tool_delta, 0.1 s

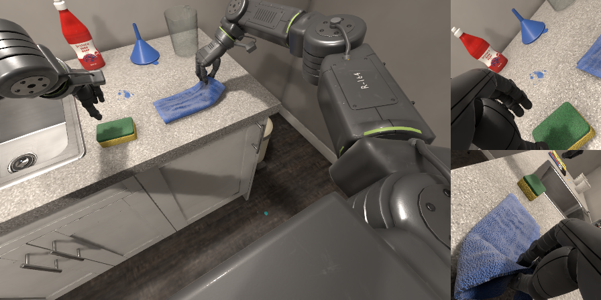R -58 389 554, -15 99 3, -86 -11 -51, 2, tips 13 30 105, 18 45 106, 2 44 107, -10 39 103, -23 40 92. L -282 306 338, -2 100 6, 29 6 -95, 40, tips 13 -13 104, 18 -66 105, 3 -65 105, -11 -66 102, -23 -68 92. Camera 1351, 0 81 58, 100 0 0

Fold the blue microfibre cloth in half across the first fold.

R498508490500500500498t506540476i498478488m503485492r500500500l500500500 L500500500500500500501t500501500m500500500r500500500l500500500
